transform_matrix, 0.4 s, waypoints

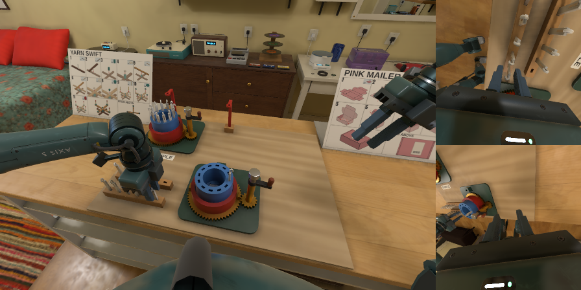R 385 -367 245, 5 38 -92, -24 -89 -38, 34. L 408 143 75, -1 0 -100, 95 -30 -1, 24. Base. Head -6 43. Camera 112 -8 510, 73 -7 -68, -10 -100 0
right matrix: 0.970 -0.239 0.054 0.385 -0.241 -0.892 0.383 -0.367 -0.044 -0.385 -0.922 0.245; gripper: 0.034
left matrix: 0.297 0.955 -0.010 0.408 0.955 -0.297 0.002 0.143 -0.001 -0.010 -1.000 0.075; gripper: 0.024
base: 0.000 0.000 0.000
head: -0.099 0.749

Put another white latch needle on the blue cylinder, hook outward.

right matrix: 0.970 -0.237 0.053 0.385 -0.239 -0.892 0.383 -0.367 -0.043 -0.384 -0.922 0.245
left matrix: 0.296 0.955 -0.010 0.408 0.955 -0.296 0.002 0.143 -0.001 -0.010 -1.000 0.075; gripper: 0.000
head: -0.097 0.750
